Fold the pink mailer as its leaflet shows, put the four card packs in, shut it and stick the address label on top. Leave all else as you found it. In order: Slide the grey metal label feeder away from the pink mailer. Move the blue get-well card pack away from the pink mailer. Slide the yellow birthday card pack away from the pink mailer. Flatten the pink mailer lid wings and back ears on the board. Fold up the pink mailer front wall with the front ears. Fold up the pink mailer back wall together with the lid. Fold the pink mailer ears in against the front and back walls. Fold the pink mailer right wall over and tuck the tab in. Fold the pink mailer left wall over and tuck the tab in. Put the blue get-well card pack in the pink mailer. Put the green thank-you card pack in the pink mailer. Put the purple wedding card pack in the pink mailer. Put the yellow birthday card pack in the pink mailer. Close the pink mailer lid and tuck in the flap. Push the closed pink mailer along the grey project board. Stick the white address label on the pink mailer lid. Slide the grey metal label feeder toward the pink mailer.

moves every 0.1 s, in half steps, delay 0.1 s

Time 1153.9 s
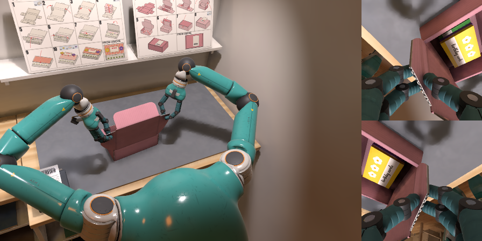C544 R509707472477590464594512469001t500490645i512511648m488505645e592678471 L453706436542590507510487599002t500510646i512487648m488494646e391675368

R474496501512448492500t500516492i500479490e434484509 L509496524498552514500t500482490i500521490m500512494
R474496497512446492500m500490495e437468503 L513496523500552513500t500484491i500522490e536492563
R475496494513446494500i500481491m500489494e443458500 L516496521500554513500t500485492e542482560
R474498492513446494500i500482492e448454493 L518496520502554514500i500519492m500514494e527486534
R476502491513446494500i500484493m500487494e449458491 L518500520501554513500i500518492e544476550
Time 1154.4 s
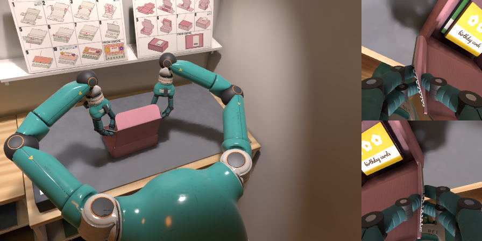C544 R504706473500595468598506519000t500492644i512507647m488506645e575672473 L455706441529595487557494582000t500506644i512490647m488494645e400673386

R475500490514446496500e455458488 L520498519500552513500e543464544
R476502487512446497500e460456486 L522498518501552513500i500516493m500515493e546454536
R480502485510446498500e466456485 L525500515503554512500e543456526
R485502487508462498500t500509496i500491496m500491496e478466486 L518498509503538507500t500491496i500509497m500510496e530462517
R497502499501500502500t500502499i500499499m500498499e502484495 L504498503503500501500t500498499i500501499m500502499e502482495
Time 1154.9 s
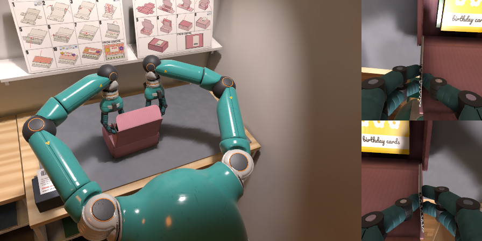C544 R499706470517597482578498563000t500492644i512506647m488506645e563660470 L459706445509597478589502545000t500507644i512492646m488493646e411664397

R506502508495530504500t500499500i500502500m500501500e523498502 L492500497502470495500t500501500i500498500m500499500e482494475
R512504512492544506500t500498500i500503500m500502500e533504504 L486500493500456491500t500502500i500497500m500498500
R516504510491546504500t500500499i500501500m500499500 L484500490500454491500t500500499i500500499m500501500
R518502509491544504500t500498500i500501500m500500499 L485502487502456490500t500501499i500500499m500500499
R519502507491544504500t500493500i500509500m500505500 L487502486502456490500t500506500i500495499m500495499
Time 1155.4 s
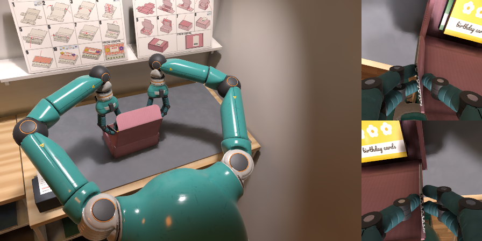C544 R501706472508596474592503538002t500490644i512509647m488509646e567659470 L457706443520596483572497569002t500508644i512488647m488490647e407662391

R520502504491544504500t500489501i500514499m500512500 L487500486501456488500t500512501i500490500m500490500
R519492507492542506500t500493501i500509500m500509501 L485492487499458489500t500509501i500493500m500493501
R521468517492536506500t500488501i500512500m500513501 L478470486500464491500t500513501i500489500m500487501
R522450518494524507500t500492500i500507500 L474450488506476493500t500510500
R522450514501502513500t500493500 L478450486514498496500t500508500
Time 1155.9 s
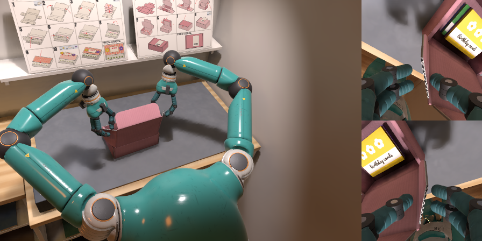C544 R506702475492594466600509502027t500478645i512522647m488521646e579660469 L452701440534594494542491590025t500521645i512478646m488480647e399663380

R519460509509482518500t500496500i500504500m500505500 L486460484520520500500m500495500
R517470503513464523500t500497500 L491472486526536503500t500503500i500497500m500497500
R513478499516452525500e530496493 L499478487529548504500
R510484493518446525500e530500493 L501484488529554506500
R509488491520444524500e528502494 L501488488530556508500m500499500
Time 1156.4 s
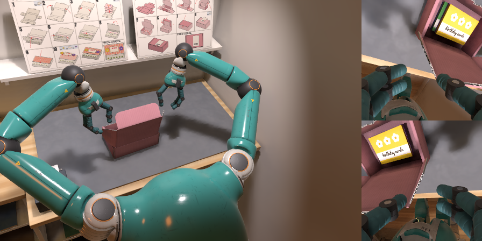C544 R510693476482594472592527530039t500472645i512527647m488527646e588658467 L450692436533594505565473572039t500528645i512472646m488473647e396660371

R510490493521444526500 L503492488531556510500
R510490493521444526500 L505490487533554509500
R511494490523446525500 L505492487534554511500e492498473
R508496489521454521500 L504496489527546511500e493496477
R506498493512476512500 L504498494514524507500e495504489
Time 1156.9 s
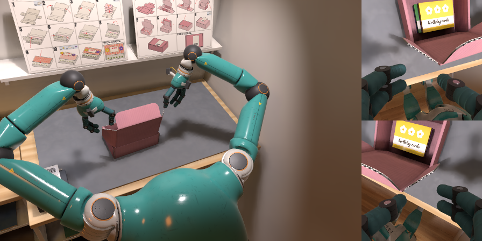C544 R513691473472594479557533575039t500471645i512528647m488528646e596660466 L450690433530594518592467521040t500529645i512472646m488472647e393661366

R502498499
hold
L500500500500500500500
hold
hold
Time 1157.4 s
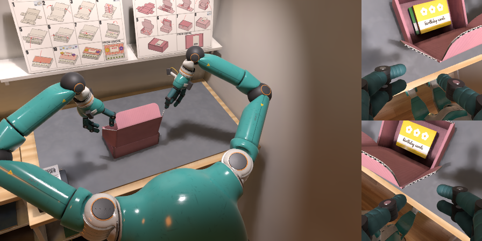C544 R513691473470593481551533580039t500471645i512528647m488528646e598660465 L451690433529594520594468514040t500529645i512472646m488472647e393662364

Le498510505
Le497522512
Le497528517
Le498530519
R500500500500498500500 Le498532519
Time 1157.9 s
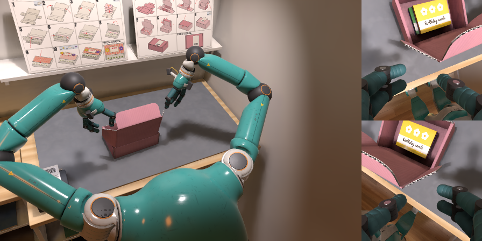C544 R513691473470594481551533580039t500471645i512528647m488528646e598660465 L451690433529594520594468514040t500529645i512472646m488472647e392665366

R502504495511486508500 L505504496511514506500
R506506484526470519500 L512506488527530516500
R508520470543476522500 L526520481538524529500
R505536458552496522500 L538538478541504540500e498500496
R501536460544508519500 L534538484533492533500e506504517
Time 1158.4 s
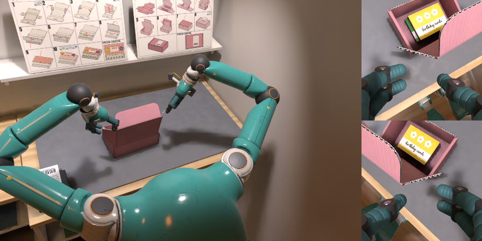C544 R514694469461592498536517592039t500471645i512528647m488528646e606661462 L454693430518592536598482495040t500529645i512472646m488472647e391670366

R501524473526508512500 L523524492520492519500e507500519
R499514485514506507500 L512516497512492512500
R499514487513504505500 L511516495510494511500
R500514487514504507500 L513516494510494511500
R500514487514506507500 L513514494510494513500
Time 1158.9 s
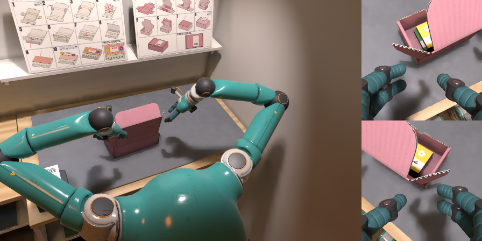C544 R514700463453586521541500591039t500471645i512528647m488528646e614662457 L459700428499586552600500501040t500529645i512472646m488472647e392669370

R500514487513506505500e505494496 L517514499511498515500e523550569
R499514487513506505500 L515514499510498511500e544630612
R498510492509504505500 L504510500506494504500e541620587
Le521556536
hold
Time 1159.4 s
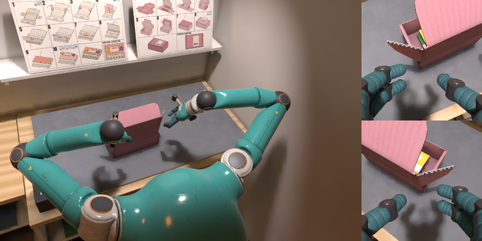C544 R513703461451581532545492589039t500471645i512528647m488528646e615661456 L462702428491581558600508505040t500529645i512472646m488472647e400687388

R502500499
hold
hold
R490504507500504500500 L493506514e492496488
R479508516500508500500 L488510530502498499500e482488475
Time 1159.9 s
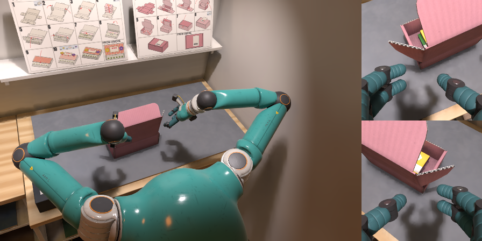C544 R514703461451581532545492589039t500471645i512528647m488528646e616662456 L462702428490581558600509505040t500529645i512472646m488472647e400688389

R474510521500508500500 L483512539e483484473
R476508520500506500500 L485508538e484482476
R481504516499496498500 L490504531497510499500e483482473
R484502514497484495500 L493500523495522498500e481480465
R486502513495478494500 L496500520492528497500e484492470
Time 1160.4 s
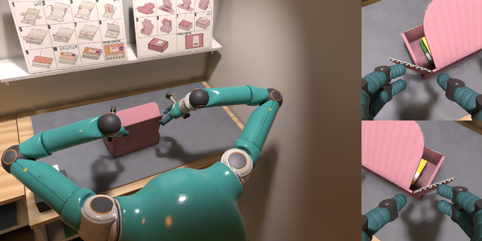C544 R508705466452582533547492588039t500471645i512528647m488528646e609662461 L458705438493581558600508501040t500529645i512471646m488472647e396684383

R485502511495478494500 L496500520492528497500i500501500e491504482
R483504510492478493500 L499502521490528498500e493510490
R481502511490478494500 L499502522489526496500
R480504518484484494500 L495506527486518489500i500502500
R480506527477492493500 L488506532483510482500
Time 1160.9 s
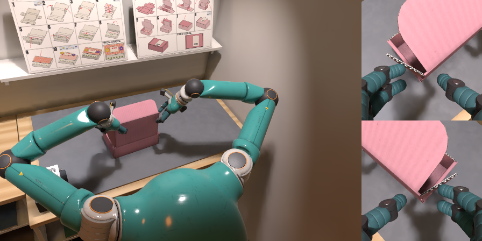C544 R503706469452586516528497596040t500471645i512529647m488528646e606664463 L458705443509586550597504476040t500529645i512471647m488472647e394684378

R478510533472496498500 L484508536484506476500
R477512535472498502500 L482512537488504475500i500503500
R478514533472500502500i500498499 L484514536490500474500
R480516532470500503500 L486516535489498472500
R479522530471502505500i500498500 L485520534489498472500i500503500
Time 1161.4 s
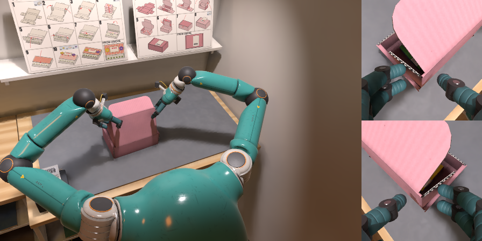C544 R497708477453588492525522594040t500471645i512528646m488528646e598668467 L454707452530588538594479474040t500529645i512472647m488472647e394690378

R481524529473504504500e475518512 L486524531488496475500
R483526526472506502500 L487526528488494475500
R485530525472510502500 L488528526488492475500
R486534522473512499500 L489532523487490477500
R488532521473512499500 L488532521487488477500t500500501
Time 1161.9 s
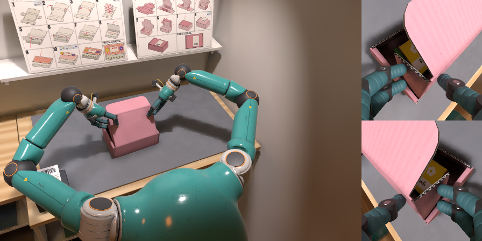C544 R493715483449582472529547584040t500471645i512528647m488528646e591674471 L451714460549582530587454483040t500529645i512472647m488472647e395698379

R489532519473512499500 L489532519485486478500
R490532516477512498500 L491530518486488480500
R494520510486508498500 L494518511492492488500
Li500502499
hold
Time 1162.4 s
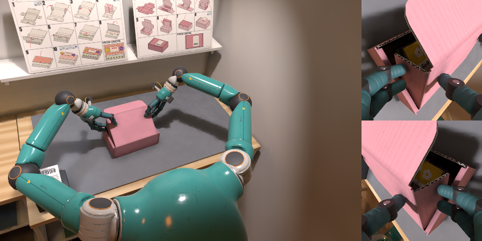C544 R490721487447576462537561570041t500470645i512528647m488528646e586681473 L448720464559576527580439497040t500530646i512472647m488472647e397704380

Lt500499499
R498502501i500498499
Rt500500501i500499499m500502500
R510482498505502496500t500498500i500501499m500503500 L498486492500498504500t500503500i500499500m500497500
R527452492511504490500t500499500i500501500m500502500 L495460476499496512500t500501500i500501500m500499500
R533434491526496490500t500496500i500504500m500504500 L500450462496488520500t500506500i500496500m500495500
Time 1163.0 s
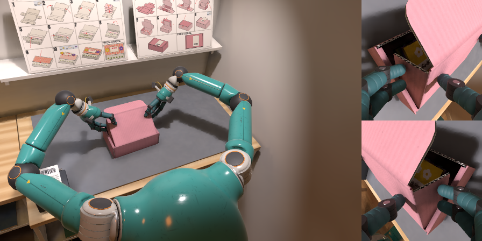C544 R491720487448577463538560571042t500469646i512529646m488529646e587680473 L448719463558577528580441497041t500530645i512471647m488472647e396703380

R527436492538478491500 L513458456492478526500
R517448494544464490500t500497500 L531474457489468527500t500503500
R512458497547460491500 L543488460489462527500
R509462496548458493500 L552496460489460529500
R509460496548456493500e496462491 L554500459488458530500i500499500
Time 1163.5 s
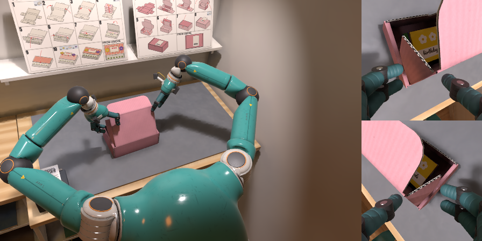C544 R498705485460590483524529593049t500466646i512532646m488532646e589669470 L453711452532589532590461520050t500535645i512468647m488467647e394690379

R509460496547456491500 L555502461488458530500
R509462496545458492500 L556504465489458529500e550442565
R509464496546458494500 L561514476490462527500e558430563
R509464496548458493500 L564532490492468521500e566432560
R506464493548458493500 L562548506493478514500e566456555
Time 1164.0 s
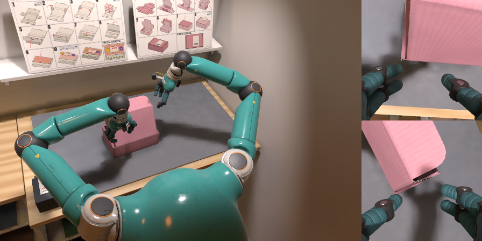C544 R500695485468594509485485598050t500466646i512532646m488533646e590660468 L467712443495596528582488556050t500535645i512467646m488467647e406676394

R497466488545458492500 L557554522e555488547
R470478479533468495500 L552558531
R440496466519484498500 L548562532
R418504457506494499500 L536566529
R410510454 L518574525
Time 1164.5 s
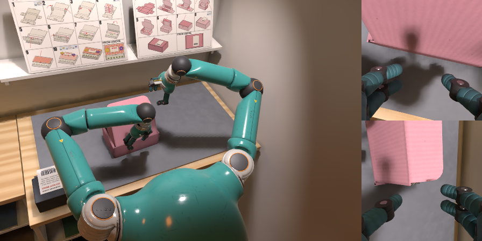C544 R495689481466589531456456578050t500466646i512532646m488533646e587656467 L482727448486596524577496564050t500535645i512467646m488467647e421674407

R432510463500500500500 L505558515
R470506483 L500526504
R496500495 L503504501
hold
R500500500 L500500500
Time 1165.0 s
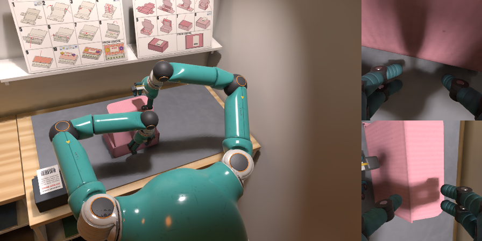C544 R482690474466589531455456577050t500466646i512532646m488533646e573655468 L485738451486596524577495564050t500535645i512467646m488467647e423681410

R489512494504500503500 L496500500504500503500
R472530482510500506500 L493500503512500507500
R466544480515500508500 L493502503518500509500
R473548490518502509500 L491502504519500511500
R483538501506500504500e490508502 L493500503513500509500
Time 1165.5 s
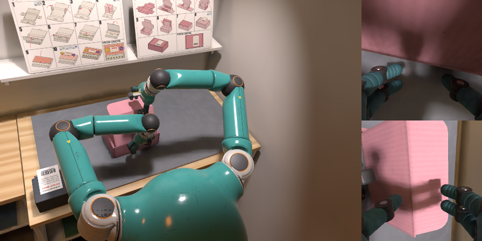C544 R477696471463585537457449574050t500466646i512532646m488533646e570657469 L484738452482593531577493563050t500535645i512467646m488467647e423680410

R489524510485500492500e483506501 L496500502506500504500
R490516516470500483500e475512503 L500500500
R491516518465500481500e470514503
R491520518465500481500e465512501
R492522517467500482500
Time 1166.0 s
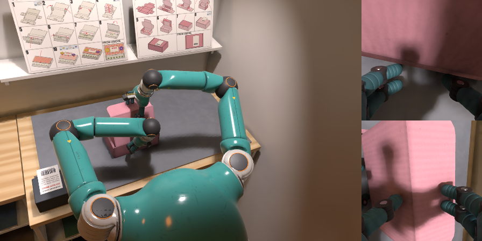C544 R474703473470592525454463581050t500466646i512532646m488532646e564660470 L483739453479590537577492563050t500535645i512467646m488467647e423680410

R493526514469500481500
R494530511469500481500m500501501
R494540511469500481500t500501500
R495552509473500484500
R499556503479500488500m500498500
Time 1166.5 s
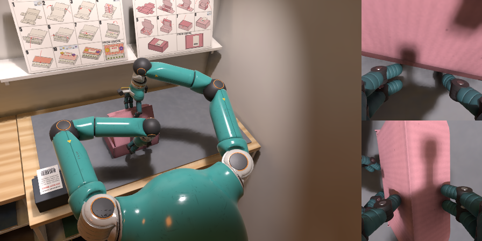C544 R472710476486599496450497587052t500465646i512532646m488535647e553665470 L483738452479590537577492563050t500535645i512467646m488467647e423680410

R503558496484500490500t500504499i500497500m500495499
R504546494t500505499i500495500m500494499
R502524495496500497500t500499500i500499501m500497500
Rt500498501m500498500
hold
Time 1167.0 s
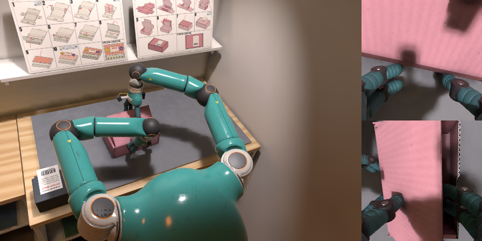C544 R472720476493598483450511586048t500468645i512533646m488534647e548672470 L483738453479590537577492563050t500535645i512467646m488467647e423680410

R502504499i500499500
R503504501 L503500501
R504504505m500497500 L505500502
R502510508496500495500 L507500501
R498518514487500491500m500498500
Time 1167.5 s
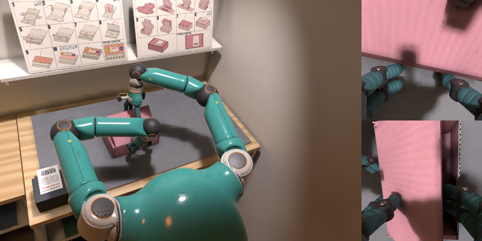C544 R472721476493598482450512586053t500464646i512534647m488534647e548672470 L483738453479590537577492563050t500535645i512467646m488467647e424680410

R494524516481500487500t500508498i500495499m500495499
R494524516480500485500
R495520518483500488500
R492516521t500508499
R489516523502500499500
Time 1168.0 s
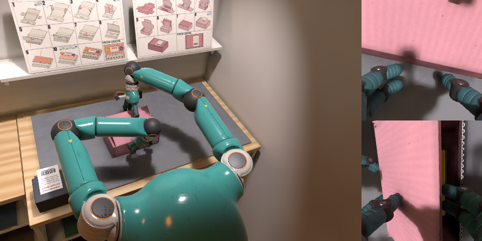C544 R471725480503594466452531582051t500465645i512533647m488533646e536677466 L484738453479590537577492563050t500535645i512467646m488467647e424680410

R488516521509500505500
R492512515511500504500
R496508511
hold
hold
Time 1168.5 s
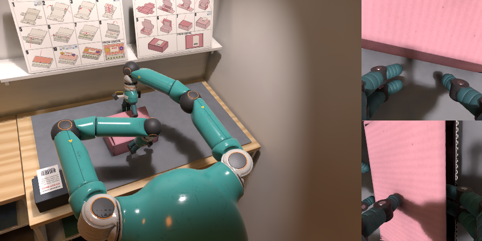C544 R469727483502595469452528583052t500464646i512533647m488533646e532678464 L484738453479590537577492563050t500535645i512467646m488467647e424680410

R498502505505500502500
R493492512514500507500t500508499i500497500m500497500
R488480521527502510500
R489470519538500515500
R492468511546500518500i500496499
